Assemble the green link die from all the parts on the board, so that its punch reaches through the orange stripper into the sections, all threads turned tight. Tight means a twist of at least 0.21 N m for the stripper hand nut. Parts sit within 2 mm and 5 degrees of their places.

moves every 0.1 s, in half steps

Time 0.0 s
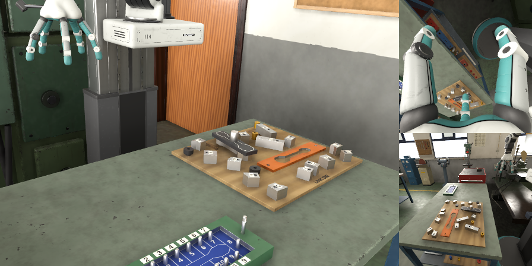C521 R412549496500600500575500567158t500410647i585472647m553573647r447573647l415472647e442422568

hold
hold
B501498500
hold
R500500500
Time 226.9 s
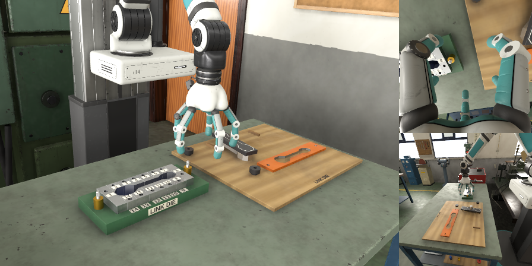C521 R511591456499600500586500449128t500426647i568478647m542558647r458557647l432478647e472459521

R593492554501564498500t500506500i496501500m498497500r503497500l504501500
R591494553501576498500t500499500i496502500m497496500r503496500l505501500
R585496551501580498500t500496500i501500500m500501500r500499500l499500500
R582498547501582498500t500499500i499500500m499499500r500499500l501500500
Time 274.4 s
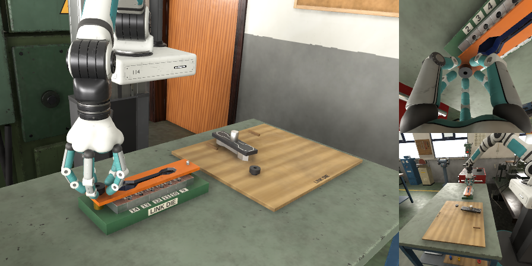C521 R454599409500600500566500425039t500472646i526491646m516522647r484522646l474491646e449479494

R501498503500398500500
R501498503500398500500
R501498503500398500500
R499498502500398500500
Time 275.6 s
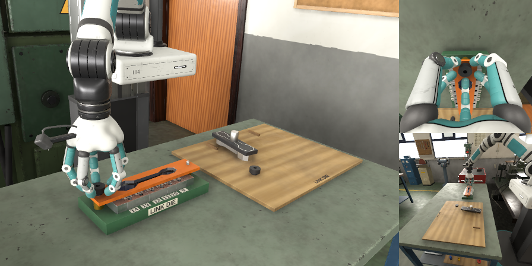C521 R454599410500600500517500598039t500472646i526491646m516522647r484522646l474491646e450479494

hold
hold
hold
hold
R501498503500502500500t500501500i499501500m499498500r501499500l501501500
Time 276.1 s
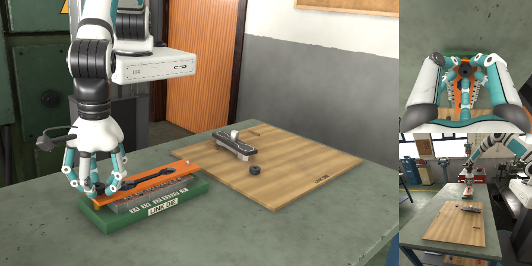C521 R454599409500600500515500599039t500472646i526491646m516522647r484522646l474491646e450479494

Rt500504500i496501500m497496500r503497500l504501500
R499496502500506500500m497496500
R499496502500516500500t500504500i496501500m497496499r503497500l504501500
R499498502500548500500t500504500i496502500m497497499r502496500l504501500
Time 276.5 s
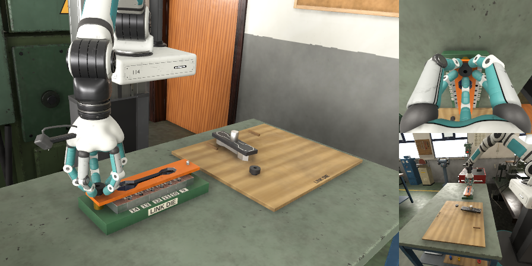C521 R455599409500600500526500597030t500476646i522493646m513518646r487519646l478493646e450479494

R499498502500582500500t500504500m498498500r502497500l504501500
R498498504500598500500t500501500i497501499m498497499r501498499l502501499
R500498504500602500500t500505497i492503496m495493496r504494496l507503496
R501498503500602500500t500508495i487504492m492489493r508489493l512503493
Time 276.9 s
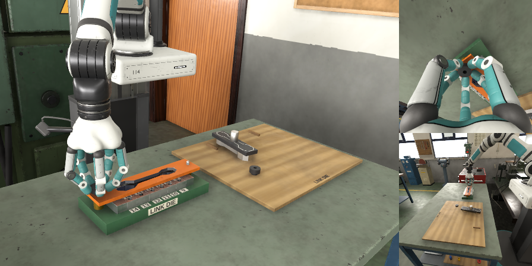C521 R455599410500600500584500554024t500478646i519494646m511515645r488516645l479495646e449479494

R499498502499602502500t500509495i488504493l514502492
R499496502499602502500t500508496l513502493
R498496504500602500500l513501493
R498496504500602500500m493492494l513501494
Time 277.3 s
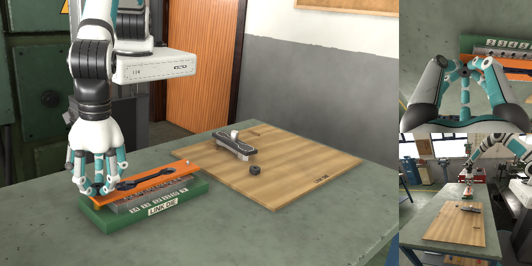C521 R455599409500600500598500479023t500479645i519494645m511515645r489515645l480495645e450479494

R498496504500602500500
R498496504500602500500
R498496504500602500500
R500496506500602500500i489502494m492492494l514500493
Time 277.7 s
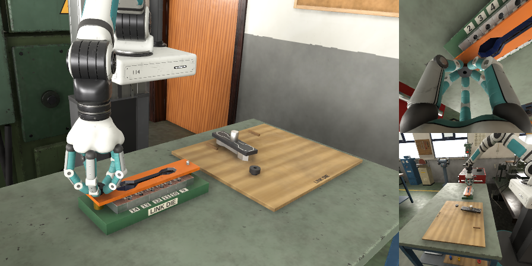C521 R455599409500600500555500416023t500479645i519494645m511515645r489516645l480495645e450479494

R500496506500602500500
R500496506500602500500
R500496506500602500500
R500496506500602500500l514499493
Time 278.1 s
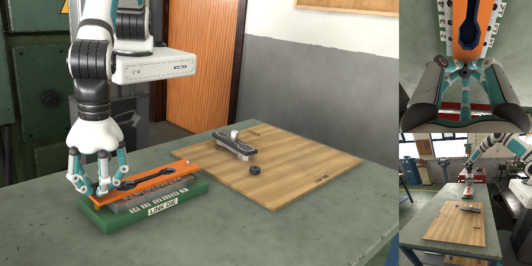C521 R454599409500600499480499402023t500479645i519494645m511515645r489516645l480495645e450479494

R500496506501602498500
R501496507501602498500
R501496507502602501500
R501496507502602501500
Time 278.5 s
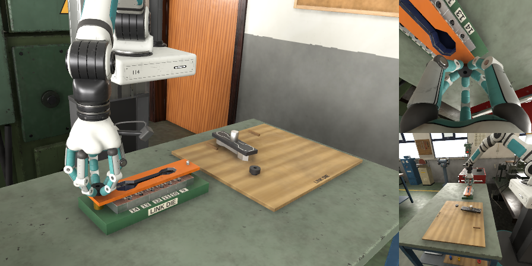C521 R454599409500600500417500444023t500479645i519494645m511515645r489516645l480494645e449479494

R501496507500602500500
R501496507500602500500
R502496505500602500500
R502496505500602500500
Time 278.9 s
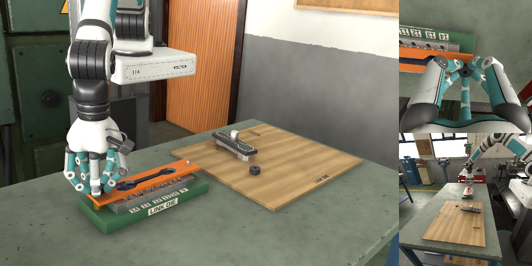C521 R454599409500600500402500519023t500479645i519494645m511515645r489515645l480494645e449479494

R504496506500602500500
R505496504500602500500
R503496503500602500500i488501494r506492495l513498494
R503496503498602499500
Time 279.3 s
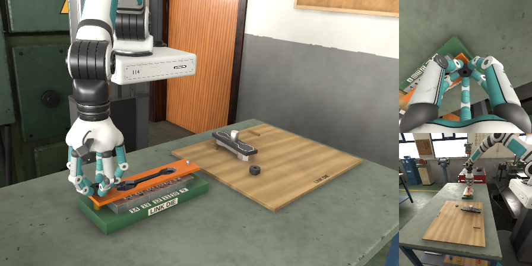C521 R454599409500600500443499582023t500479645i519494645m511515645r489515645l480494645e450479494

R503496503498592499500
R503496503500556500500
hold
hold
